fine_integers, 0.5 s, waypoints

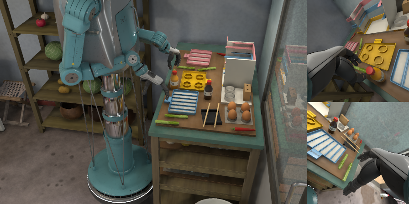R 270 -84 950, 0 0 -100, 100 0 0, 96, tips 15 -12 123, 24 105 124, 6 106 125. L 284 241 933, 0 0 -100, -44 -90 0, 37, tips 15 -21 124, 24 -73 125, 6 -73 125. Base. Camera 640 -1298 1836, -24 77 -59, 96 28 -3
27025,-8437,95047,-22205,-22216,4,9600,1508,-1199,12309,2399,10542,12433,596,10630,12534,28422,24094,93268,-30604,7056,-27,3707,1493,-2114,12404,2378,-7303,12541,606,-7339,12503,0,0,0

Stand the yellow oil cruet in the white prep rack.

27043,-8465,95040,-22203,-22213,2,9600,1500,-1198,12309,2407,10549,12431,553,10631,12533,29565,22202,92885,-30609,7057,-25,3768,1481,-2079,12409,2385,-7324,12545,603,-7361,12509,-5,-22,1
